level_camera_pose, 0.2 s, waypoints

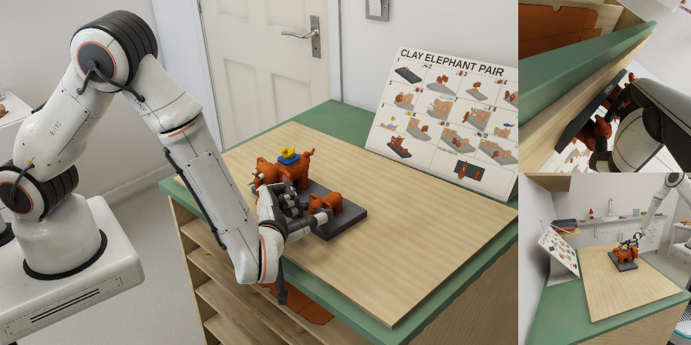R 56 657 916, 80 11 58, -59 22 77, 18, tips 26 39 154, 24 93 157, 9 64 89, -15 61 79, -31 60 72. Base. Camera 730, -6 52 85, 99 11 0
R514664479580511558441522577018t500500500i500500500m500500500r500500500l500500500 B500500500

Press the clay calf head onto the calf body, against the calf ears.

R512665477580511558441522577030t497489508i498511505m500499508r501496505l501498505
